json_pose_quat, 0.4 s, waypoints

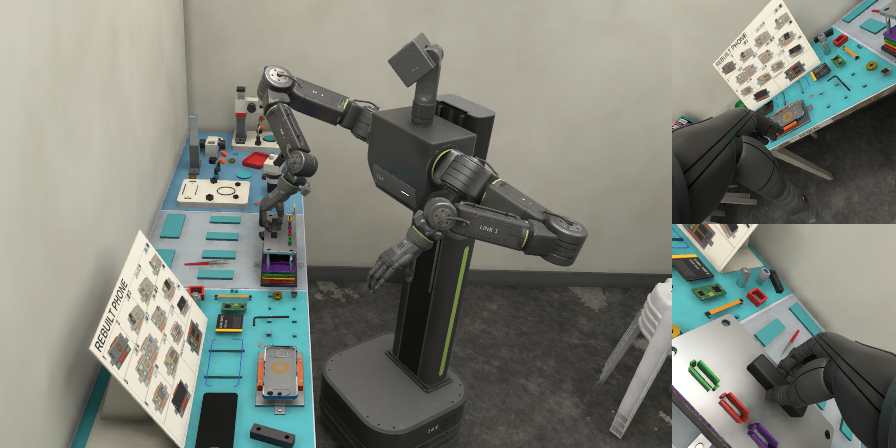R 438 -137 133, -10 6 -99, 93 -34 -11, 12, tips 14 27 107, 19 53 106, 4 51 108, -11 48 101, -23 60 92. L 386 323 206, 0 0 -100, -97 26 0, 81, tips 13 10 103, 18 -89 104, 3 -90 105, -11 -90 102, -24 -88 86. Base. Camera 1209 1214 1016, -52 -71 -48, -83 56 7
{"right": {"position": [0.438, -0.137, 0.133], "rotation": [0.054, -0.819, -0.571, 0.023], "gripper": 0.012, "thumb": [0.014, 0.027, 0.107], "index": [0.019, 0.053, 0.106], "middle": [0.004, 0.051, 0.108], "ring": [-0.011, 0.048, 0.101], "little": [-0.023, 0.060, 0.092]}, "left": {"position": [0.386, 0.323, 0.206], "rotation": [0.000, 0.610, -0.792, 0.000], "gripper": 0.081, "thumb": [0.013, 0.010, 0.103], "index": [0.018, -0.089, 0.104], "middle": [0.003, -0.090, 0.105], "ring": [-0.011, -0.090, 0.102], "little": [-0.024, -0.088, 0.086]}, "base": [0.000, 0.000, 0.000]}

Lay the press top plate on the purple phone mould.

{"right": {"position": [0.438, -0.137, 0.123], "rotation": [0.055, -0.819, -0.570, 0.023], "gripper": 0.000, "thumb": [0.013, 0.058, 0.095], "index": [0.018, 0.041, 0.103], "middle": [0.004, 0.039, 0.103], "ring": [-0.010, 0.044, 0.100], "little": [-0.024, 0.061, 0.091]}}
